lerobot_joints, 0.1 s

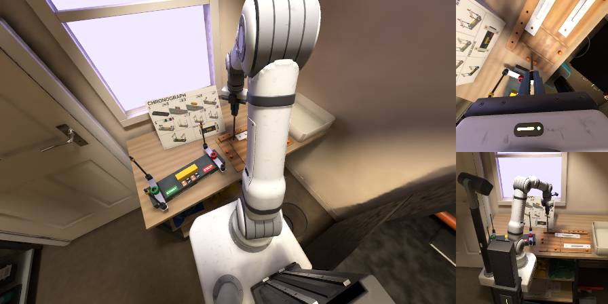R joints 17 18 106 0 57 28, 521 -138 295, -2 0 -100, -70 -71 1, 6. Torso joints 554. Base. Head -23 54. Camera -8 121 776, 54 -23 -81, -39 -92 0
{"j1.pos": 16.5, "j2.pos": 17.6, "j3.pos": 106.4, "j4.pos": -0.4, "j5.pos": 56.8, "j6.pos": 28.2, "grip.pos": 6, "t1.pos": 554.4, "forward.pos": 0.0, "left.pos": 0.0, "turn_left.pos": 0.0, "pan.pos": -22.9, "tilt.pos": 53.8}

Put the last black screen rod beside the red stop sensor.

{"j1.pos": 13.6, "j2.pos": 11.0, "j3.pos": 113.9, "j4.pos": -0.4, "j5.pos": 56.1, "j6.pos": 31.6, "grip.pos": 0, "t1.pos": 554.4, "forward.pos": 0.1, "left.pos": 0.0, "turn_left.pos": 0.0, "pan.pos": -22.9, "tilt.pos": 53.8}
